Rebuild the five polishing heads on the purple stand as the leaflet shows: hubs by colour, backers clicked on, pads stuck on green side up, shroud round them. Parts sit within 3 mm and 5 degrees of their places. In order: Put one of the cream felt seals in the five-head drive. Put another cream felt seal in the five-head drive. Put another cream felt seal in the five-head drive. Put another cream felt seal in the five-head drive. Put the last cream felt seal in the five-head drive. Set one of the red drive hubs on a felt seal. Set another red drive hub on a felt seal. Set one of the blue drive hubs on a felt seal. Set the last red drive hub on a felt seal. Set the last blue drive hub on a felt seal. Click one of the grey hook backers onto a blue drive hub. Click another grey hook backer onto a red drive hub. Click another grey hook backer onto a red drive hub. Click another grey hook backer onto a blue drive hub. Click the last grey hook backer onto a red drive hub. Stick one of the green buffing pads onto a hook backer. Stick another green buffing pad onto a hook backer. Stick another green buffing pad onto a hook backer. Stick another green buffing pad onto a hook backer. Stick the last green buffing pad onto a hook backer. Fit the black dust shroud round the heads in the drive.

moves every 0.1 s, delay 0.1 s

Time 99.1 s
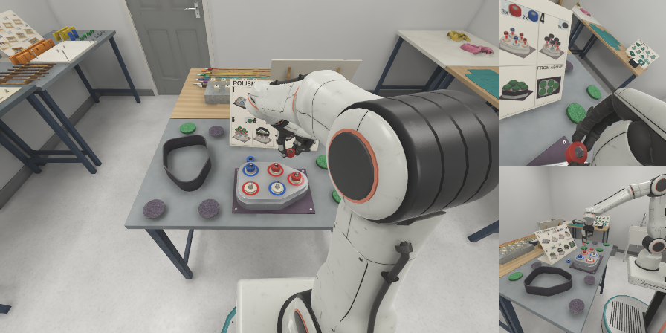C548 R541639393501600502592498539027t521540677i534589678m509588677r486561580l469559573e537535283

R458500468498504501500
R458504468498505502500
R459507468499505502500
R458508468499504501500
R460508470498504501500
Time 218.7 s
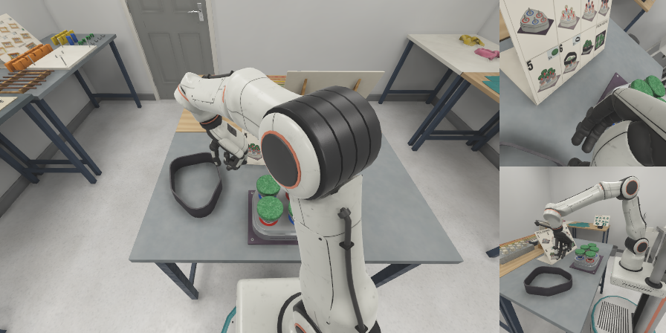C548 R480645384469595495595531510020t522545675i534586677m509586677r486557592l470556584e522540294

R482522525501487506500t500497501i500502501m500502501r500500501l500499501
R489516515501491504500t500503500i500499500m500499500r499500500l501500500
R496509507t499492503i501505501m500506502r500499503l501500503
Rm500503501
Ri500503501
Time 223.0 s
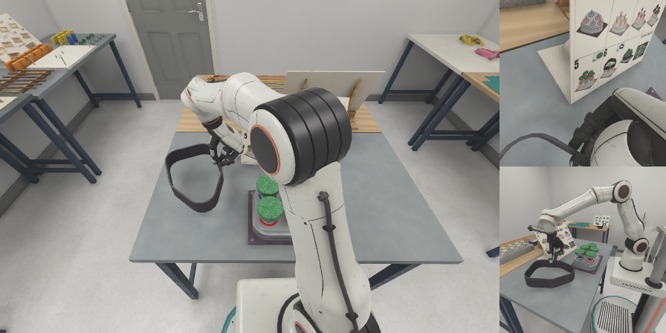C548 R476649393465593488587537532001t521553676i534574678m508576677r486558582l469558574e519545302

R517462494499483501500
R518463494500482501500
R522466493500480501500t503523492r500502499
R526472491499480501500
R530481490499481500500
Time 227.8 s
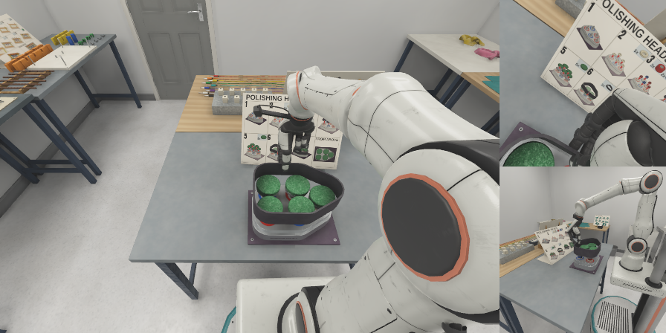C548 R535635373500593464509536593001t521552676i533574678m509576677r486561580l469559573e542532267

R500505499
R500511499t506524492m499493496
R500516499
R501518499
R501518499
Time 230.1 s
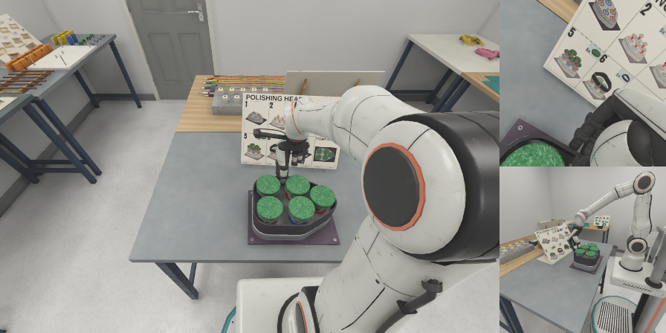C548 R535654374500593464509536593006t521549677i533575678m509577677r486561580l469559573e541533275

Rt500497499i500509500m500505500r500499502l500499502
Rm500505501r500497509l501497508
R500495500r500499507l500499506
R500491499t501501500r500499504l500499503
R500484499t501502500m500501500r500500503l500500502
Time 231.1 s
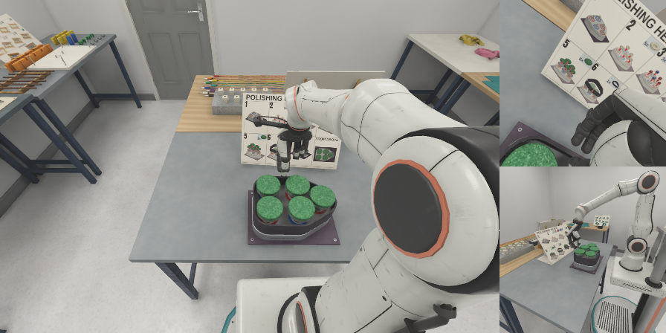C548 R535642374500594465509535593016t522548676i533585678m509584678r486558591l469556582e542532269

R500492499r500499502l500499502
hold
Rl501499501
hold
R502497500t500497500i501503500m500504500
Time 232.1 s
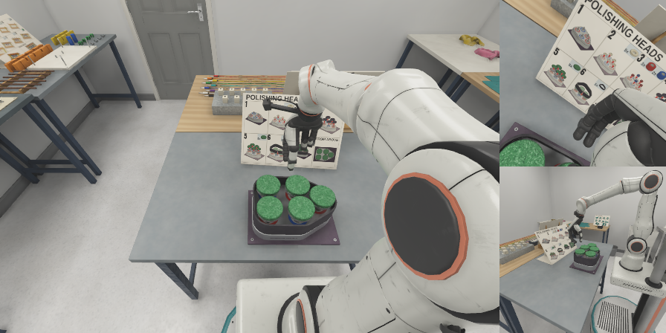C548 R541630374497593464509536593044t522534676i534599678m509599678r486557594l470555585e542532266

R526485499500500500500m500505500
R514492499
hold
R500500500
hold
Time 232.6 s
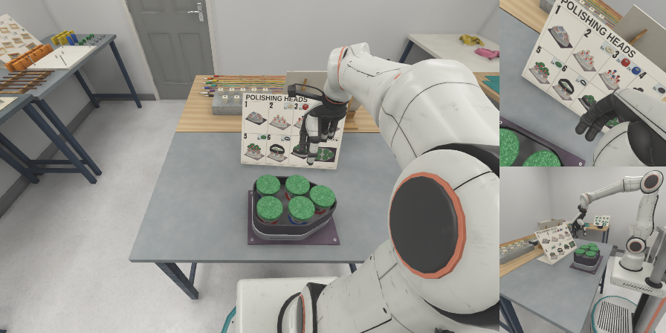C548 R552623374496594465510535593065t521524676i534610678m509610678r486557594l470555585e542532265

hold
hold
hold
hold
hold
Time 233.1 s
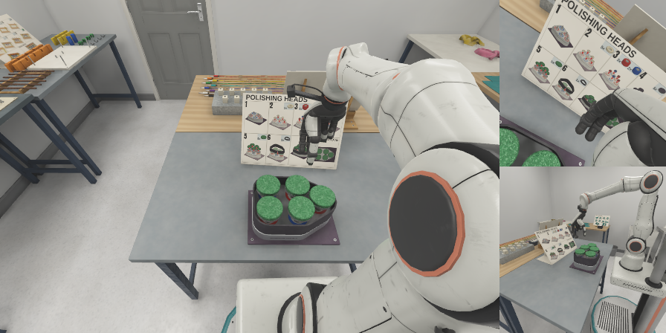C548 R552623374496593465510536593065t521524676i534610678m509610678r486557594l470555585e542532265

hold
hold
hold
hold
hold
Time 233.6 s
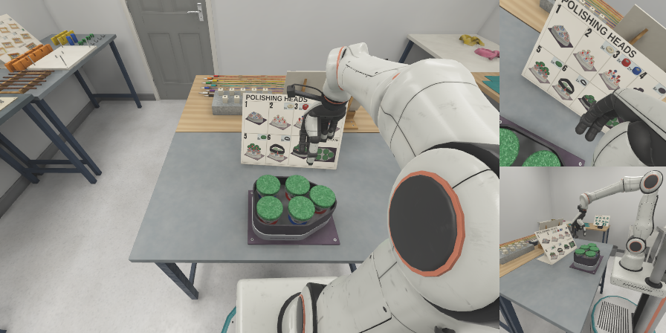C548 R552623374496593465510536593065t521524676i534610678m509610678r486557594l470555585e542532265

done
